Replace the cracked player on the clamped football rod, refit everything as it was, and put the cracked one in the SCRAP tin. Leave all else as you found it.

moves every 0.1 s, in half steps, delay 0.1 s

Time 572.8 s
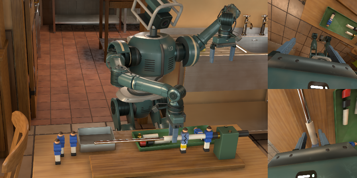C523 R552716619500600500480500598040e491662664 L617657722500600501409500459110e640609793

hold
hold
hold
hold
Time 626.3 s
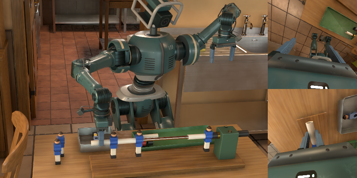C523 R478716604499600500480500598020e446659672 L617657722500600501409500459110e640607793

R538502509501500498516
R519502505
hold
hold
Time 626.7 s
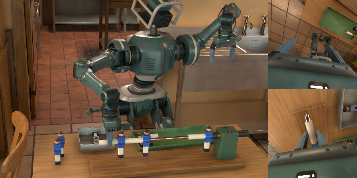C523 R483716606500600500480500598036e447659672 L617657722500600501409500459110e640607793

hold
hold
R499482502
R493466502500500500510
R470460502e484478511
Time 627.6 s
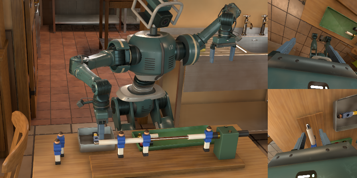C523 R468707607500600500480500598046e438656678 L617657722500600501409500459110e640607793

R373488513
R373488513
R379492513
R402510513
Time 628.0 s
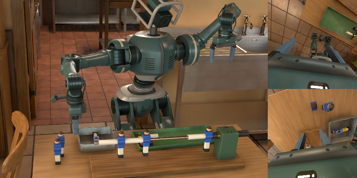C523 R441704610501600500480500598046e429657685 L617657722500600501409500459110e640607793

R430528509
R461544505
R484548501
R498534499
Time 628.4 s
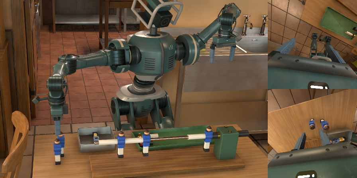C523 R428711612500600500480500598046e427659687 L617657722500600501409500459110e640607793

R501514498
hold
R500500500
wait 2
R500514500
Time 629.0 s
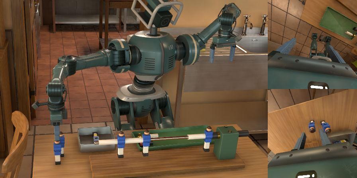C523 R428714612500600500480500598046e426660687 L617657722500600501409500459110e640607793

R500530500
R500548500
R498558499
R498560499
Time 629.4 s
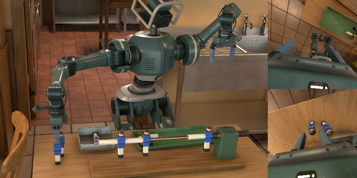C523 R427722612500600500480500598046e427662686 L617657722500600501409500459110e640607793

R498552499
R500538500
R500522500
R500508500
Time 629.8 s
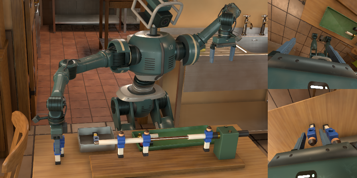C523 R427732611500600500480500598046e428665685 L617657722500600501409500459110e640607793

R500502500
R500500500499500502460
R500500500500500500460
R500500500500500500460
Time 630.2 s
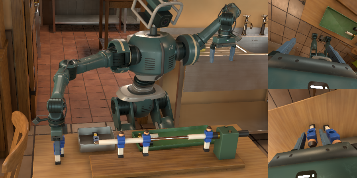C523 R427732611500600500480500598038e427665686 L617657722500600501409500459110e640607793

R500500500500500500467
hold
hold
hold
hold
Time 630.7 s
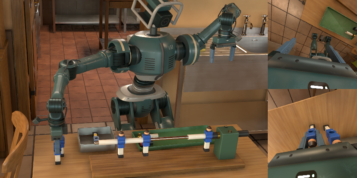C523 R427732611500600500480500598024e427665686 L617657722500600501409500459110e640607793

R500482500e497490500
R507464498e498484499
R531456489e511484493
R560458478e522488479
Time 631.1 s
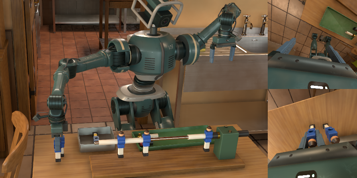C523 R430726610500600500480500598024e428662685 L617657722500600501409500459110e640607793

R583464468e537490465
R597472463e548488461
R597478463
R590480468
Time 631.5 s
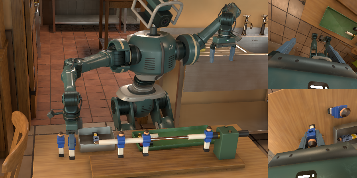C523 R449720603500600500480500598024e437660677 L617657722500600501409500459110e640607793

R573486483
R552494495
R528498499
R512500501
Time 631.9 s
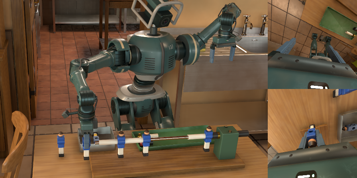C523 R461718601500600500480500598024e443659674 L617657722500600501409500459110e640607793

hold
R500500500
R500500500
hold
R502500501
R506500502
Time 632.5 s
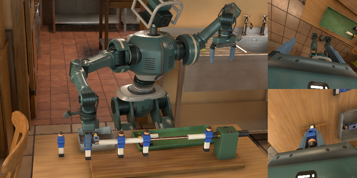C523 R461718601500600500480500598024e443659674 L617657722500600501409500459110e640607793

R513500503
R520498503
R526498505
R541500509
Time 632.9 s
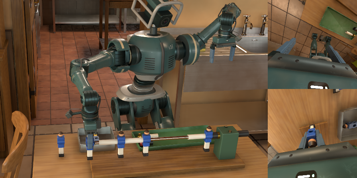C523 R465718602500600500480500598024e443659674 L617657722500600501409500459110e640607793

R559502512
R559500512
R547500511500500500520
R525500507
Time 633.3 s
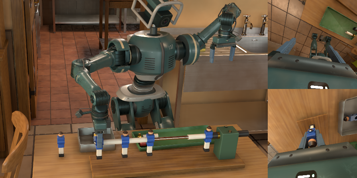C523 R476718604500600500480500598024e445659672 L617657722500600501409500459110e640607793

hold
hold
hold
hold
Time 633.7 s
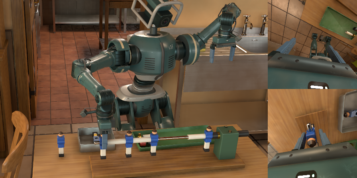C523 R478718604500600500480500598044e445659672 L617657722500600501409500459110e640607793

hold
hold
R500484500
R500460500
R503424502
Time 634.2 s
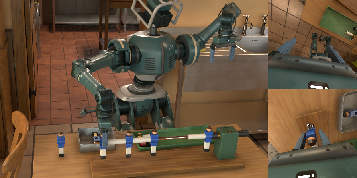C523 R478714604500600500480500598044e445658673 L617657722500600501409500459110e640607793

R508402509500500500494
R524412528e493462509
R540444553500498500500
R555490576
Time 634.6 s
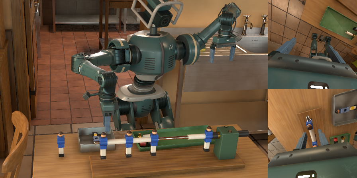C523 R482697611500600499479501598038e443651675 L617657722500600501409500459110e640607793

R568528588501498498500
R573548595503498500500
R575552596503498500500
R575554596501496498500
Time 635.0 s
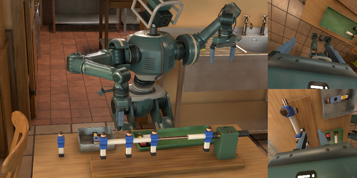C523 R497705630500600500478500598038e439654677 L617657722500600501409500459110e640607793

R575556596e506508495
R574556597501498498500e516504489
R577554597
R575556596501496498500
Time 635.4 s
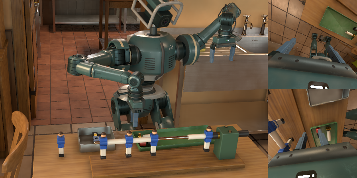C523 R513716651500600500476500597038e442655675 L617657722500600501409500459110e640607793

R573554595
R570552592
R563550582502498501500
R543548556
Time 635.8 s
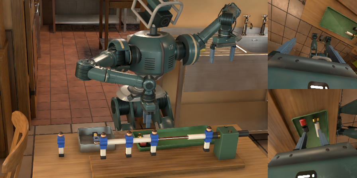C523 R528727670500600500474500597038e454659668 L617657722500600501409500459110e640607793

R521544529
R507530511e508510496
R502514501e501498498
hold
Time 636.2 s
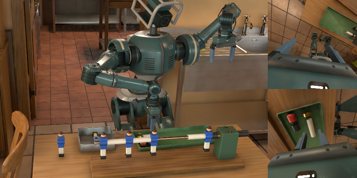C523 R531734674500600500474500597038e458661667 L617657722500600501409500459110e640607793

hold
hold
hold
R500514497
R499530494
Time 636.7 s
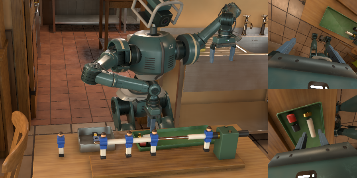C523 R531734674500600500474500596038e458662667 L617657722500600501409500459110e641607793

R501544496500498500500
R500548497
R500540500
R500524500
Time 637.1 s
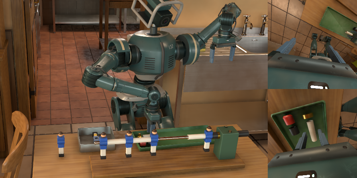C523 R530744673500600500473500596038e459666667 L617657722500600501409500459110e641607793

R500510500
hold
hold
R500500500500500500462
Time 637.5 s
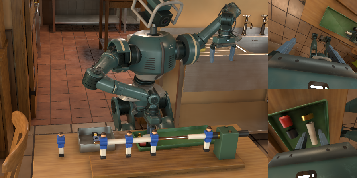C523 R531746673500600500473500596038e460667667 L617657722500600501409500459110e641607793

hold
hold
hold
hold
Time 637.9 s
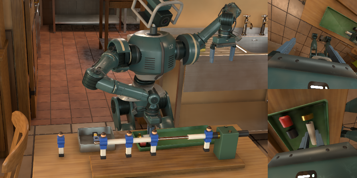C523 R531746673500600500473500596020e460667667 L617657722500600501409500459110e641607793

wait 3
R500482500
R497460498
R481440488
R462432473500502500500
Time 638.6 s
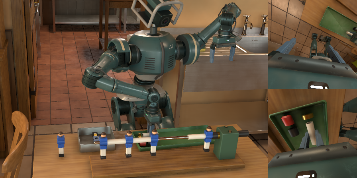C523 R530740673500600500473500596020e457664667 L617657722500600501409500459110e641607793

R433444453
R409464435500502500500
R396478425500502500500
R395480424500504500500
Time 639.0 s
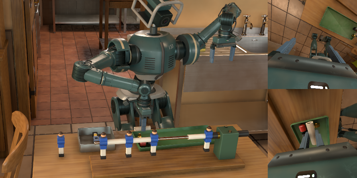C523 R514730662500600500474500597020e439660676 L617657722500600501409500459110e641607793

R393478425e436492549 Le500502500
R393478425499502502500
R395478424499502502500
R395478424
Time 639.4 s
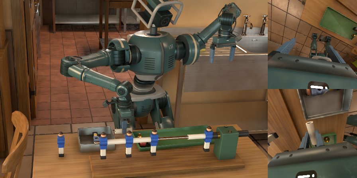C523 R492725645501600500476500597020e427660686 L617657722500600501409500459110e641607793

R396480425499502502500
R396480425499504502500
R393478425
R397478423
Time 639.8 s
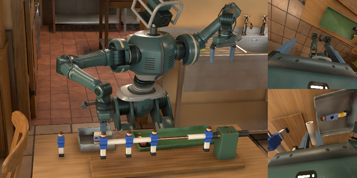C523 R469720629501600500479500598020e424660689 L617657722500600501409500459110e641607793

R408480416499502502500e524488476
R425484407
R459488405499502502500
R491494410
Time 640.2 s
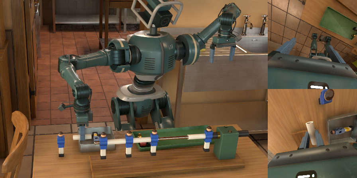C523 R451716611501600500480500598020e432658681 L617657722500600501409500459110e640607793

R520498437
R536500470
R530500490
R517500498
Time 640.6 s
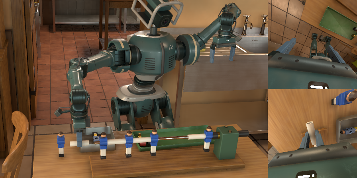C523 R454716600500600500480500598020e443658674 L617657722500600501409500459110e640607793

hold
hold
hold
R509500502
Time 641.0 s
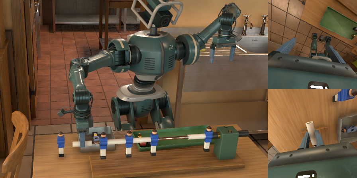C523 R456716600500600500480500598020e443658674 L617657722500600501409500459110e640607793

R515500504
R520500503
R525500504
R537500508
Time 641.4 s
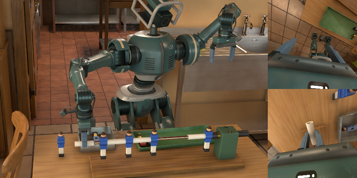C523 R459716600500600500480500598020e443658674 L617657722500600501409500459110e640607793

R554500512
R563500513
R566500513
R565500515
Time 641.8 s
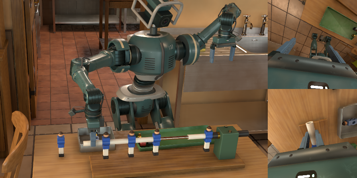C523 R470716603500600500480500598020e444658673 L617657722500600501409500459110e641607793

R563502513
R551502512
R537500508501500498516
R519502505
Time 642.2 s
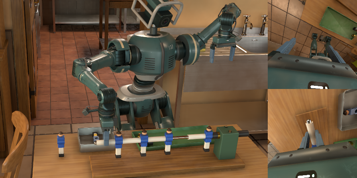C523 R482716605500600500480500598020e447657672 L617657722500600501409500459110e640607793

hold
hold
hold
hold
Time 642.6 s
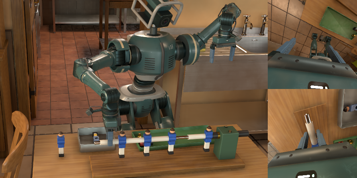C523 R483716606500600500480500598036e447657672 L617657722500600501409500459110e640607793

hold
hold
R497482500
R492464504500500500510
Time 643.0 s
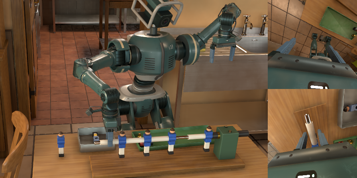C523 R483715606500600500480500598036e447657672 L617657722500600501409500459110e640607793

R467458513e474478518
R439464524
R407474535
R387484544
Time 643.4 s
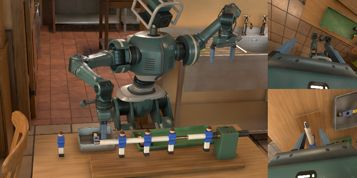C523 R471707610500600500480500598046e438654678 L617657722500600501409500459110e640608793

R379488548
R379488548
R378488547
R382492545
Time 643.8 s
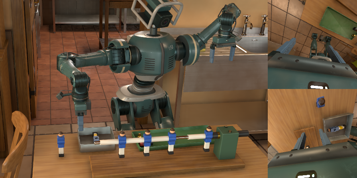C523 R445704620501600500480500598046e422658692 L617657722500600501409500459110e640608793

R401510540
R427528529
R459544517
R485548506
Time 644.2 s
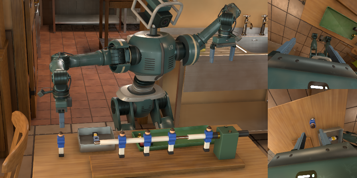C523 R428709627501600500480500598046e416662701 L617657722500600501409500459110e640608793

R498534499
R501516498
hold
R500502500
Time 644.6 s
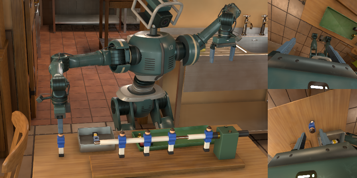C523 R428714627500600500480500598046e415662701 L617657722500600501409500459110e640608793

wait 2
R500512500
R500528500
R500548500
R501558498
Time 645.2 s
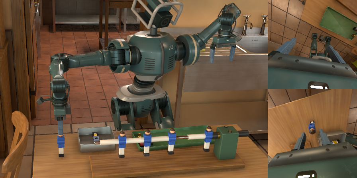C523 R428718627500600500480500598046e415663701 L617657722500600501409500459110e640608793

R501558498
R500552500
R500536500
R500522500
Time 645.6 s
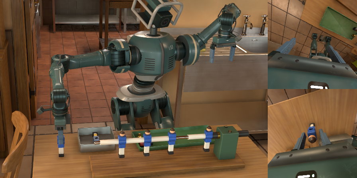C523 R428730627500600500480500598046e416664700 L617657722500600501409500459110e640608793

R500510500
hold
hold
R501500498500500500460
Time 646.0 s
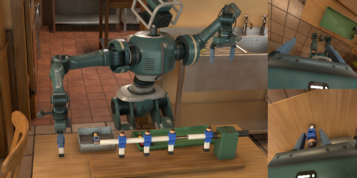C523 R428732627500600500480500598046e416664700 L617657722500600501409500459110e640608793

R501500498500500500460
R500500500500500500460
R499500502500500500465
hold
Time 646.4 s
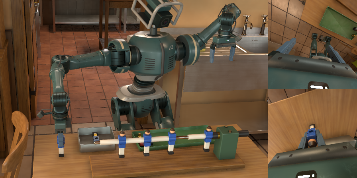C523 R428732627500600500480500598025e416664700 L617657722500600501409500459110e640608793

hold
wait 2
R501484498
R505468496
R519458482e509488485
